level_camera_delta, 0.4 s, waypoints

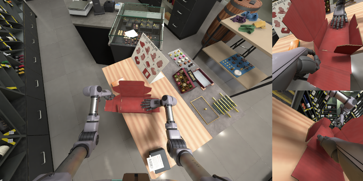R 151 872 209, -10 99 2, -99 -11 4, 30, tips 55 104 74, 30 143 97, 5 154 100, -20 145 97, -44 122 85. L -248 807 260, 0 95 -31, -73 -21 -65, 0, tips 33 -78 95, 27 -111 121, 5 -40 64, -11 -38 59, -27 -36 54. Base. Head 0 66. Camera 1729, 0 91 41, 100 0 0

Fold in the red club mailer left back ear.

R505512495497501490485i500499501m500471523r500500500l500499500 L535503481521522489500t500499500i500500500m500500500r500500500l500500500 B500500500 E500500
